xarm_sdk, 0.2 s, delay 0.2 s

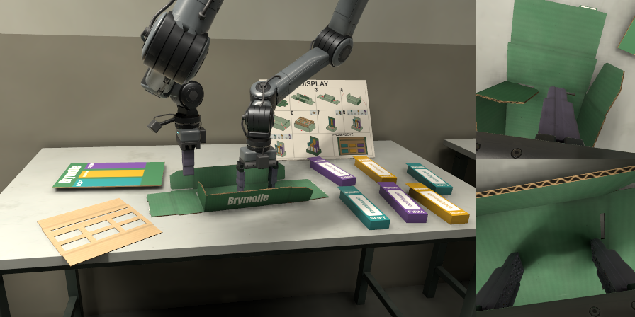R 201 28 15, 0 0 -100, -52 -85 0, 84. L 310 191 86, -2 1 -100, 84 -54 -2, 0. Base. Camera -410 855 481, 60 -72 -34, -76 -65 3
right.set_servo_cartesian([201.2, 28.2, 14.8, -180.0, -0.1, -31.3])
right.set_gripper_position(763)
left.set_servo_cartesian([310.0, 190.8, 86.3, -178.9, 0.4, 57.1])
left.set_gripper_position(0)
base.move(0.0, 0.0, 0.0)

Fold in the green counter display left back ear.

right.set_servo_cartesian([198.7, 26.4, 8.0, -180.0, 0.1, -31.2])
right.set_gripper_position(762)
left.set_servo_cartesian([364.8, 148.6, 90.7, -169.5, 0.2, 57.0])
left.set_gripper_position(2)
base.move(0.1, 0.0, 0.0)
